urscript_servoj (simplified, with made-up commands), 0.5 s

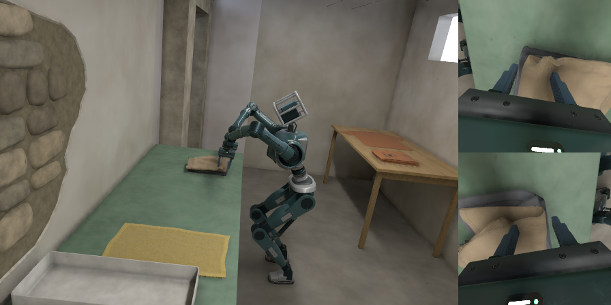R joints 126 24 -127 108 -69 62 -18, 439 -101 62, 12 -1 -99, -99 4 -12, 62. L joints 127 22 -129 104 -65 60 153, 459 99 64, 11 0 -99, 99 -4 11, 62. Torso joints 256. Base. Camera 454 2242 866, -1 -95 -31, -99 -2 10
right: servoj([2.2047, 0.4248, -2.2128, 1.8922, -1.2063, 1.0778, -0.3117])
right: rq_move(111)
left: servoj([2.2139, 0.3855, -2.2544, 1.8100, -1.1429, 1.0498, 2.6703])
left: rq_move(111)
set_torso([0.256])
set_base([0.000, 0.000, 0.0000])

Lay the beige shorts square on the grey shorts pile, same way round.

right: servoj([2.1861, 0.4201, -2.2264, 1.8996, -1.2344, 1.0517, -0.2898])
left: servoj([2.1949, 0.3772, -2.2666, 1.8154, -1.1637, 1.0260, 2.6861])
